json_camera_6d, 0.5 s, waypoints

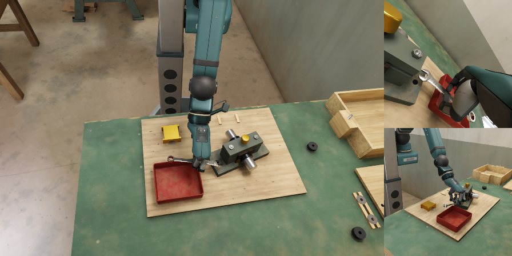R 13 108 735, -21 65 73, 10 75 -65, 2, tips 18 34 107, 19 57 108, 7 44 66. Base. Camera 725, 7 -57 -82
{"arm": {"position": [0.013, 0.108, 0.735], "rotation": [0.974, 0.065, 0.219, 0.096, 0.754, -0.650], "gripper": 0.002, "thumb": [0.018, 0.034, 0.107], "index": [0.019, 0.057, 0.108], "middle": [0.007, 0.044, 0.066]}, "base": [0.000, 0.000, 0.000]}

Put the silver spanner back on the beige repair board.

{"arm": {"position": [-0.002, 0.085, 0.747], "rotation": [0.980, 0.093, 0.178, 0.044, 0.765, -0.642], "gripper": 0.000, "thumb": [0.018, 0.040, 0.104], "index": [0.019, 0.052, 0.105], "middle": [0.007, 0.044, 0.066]}, "base": [0.000, 0.000, 0.000]}
